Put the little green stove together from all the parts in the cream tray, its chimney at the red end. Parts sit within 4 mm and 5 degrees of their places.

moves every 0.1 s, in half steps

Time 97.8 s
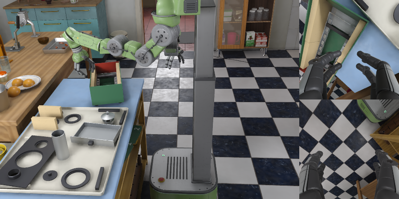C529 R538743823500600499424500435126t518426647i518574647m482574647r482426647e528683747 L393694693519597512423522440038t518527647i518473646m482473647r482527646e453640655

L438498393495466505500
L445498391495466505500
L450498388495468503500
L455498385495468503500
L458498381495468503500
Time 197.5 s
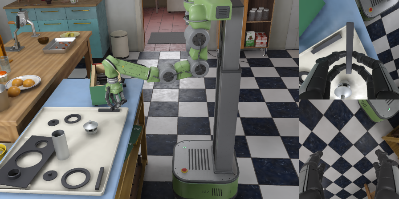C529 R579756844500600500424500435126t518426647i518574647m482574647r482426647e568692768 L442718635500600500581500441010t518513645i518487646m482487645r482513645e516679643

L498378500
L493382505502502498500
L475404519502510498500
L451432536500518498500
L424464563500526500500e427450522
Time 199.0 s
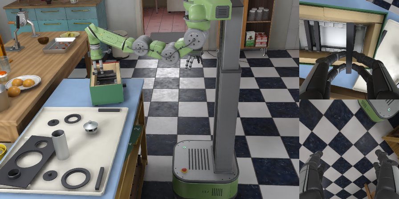C529 R579756844500600499424500435126t518426647i518574647m482574647r482426647e568692768 L414695698501600499517499402010t518513645i518487646m482487645r482513645e485648671

L516562549502518500500
L510580521502508500500
L505586505
L502572498
L502552498
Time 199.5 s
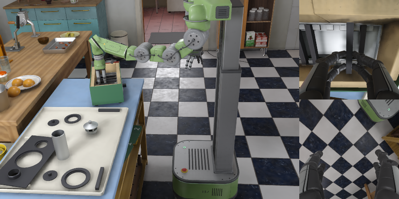C529 R579756844500600500424500435126t518426647i518574647m482574647r482426647e568692768 L415715702501600500512500401010t518513645i518487646m482487645r482513645e486659674

L502528498
L503512497
L501500496
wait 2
L502496498
hold
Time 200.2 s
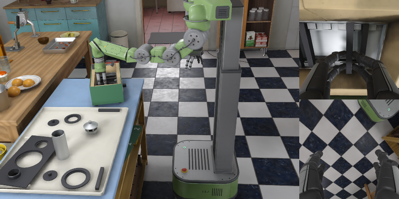C529 R579756844500600499424500435126t518426647i518574647m482574647r482426647e568692768 L415718702501600500512500401010t518513645i518487646m482487645r482513645e487661674

hold
hold
L504496499
hold
Lt500485493m500520491r500479490
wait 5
L501506496
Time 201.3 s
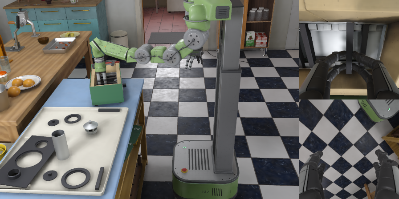C529 R579756844500600499424500435126t518426647i518574647m482574647r482426647e568692768 L415718702501600500512500401010t518513645i518487646m482487645r482513645e487661674

L499514494500500498500
L501522494
L501524496
L502520498
L502510498
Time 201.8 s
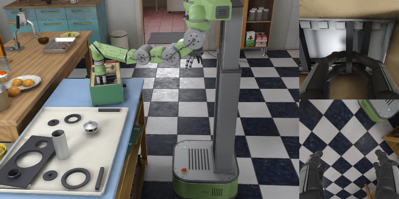C529 R579756844500600499424500435126t518426647i518574647m482574647r482426647e568692768 L415723702502600500512500401009t518513645i518487645m482487645r482513645e486662674

hold
hold
hold
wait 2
L503496497500498502500
L505486497
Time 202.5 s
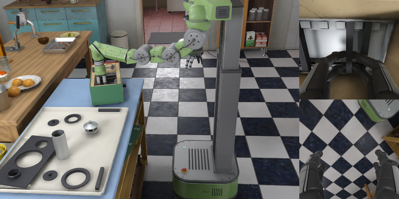C529 R579756844500600499424500435126t518426647i518574647m482574647r482426647e568692768 L415722701502600500513500401010t518513645i518487645m482487645r482513645e486662673

L502478498501500504500
L502472498
L502476498
L502484498
hold
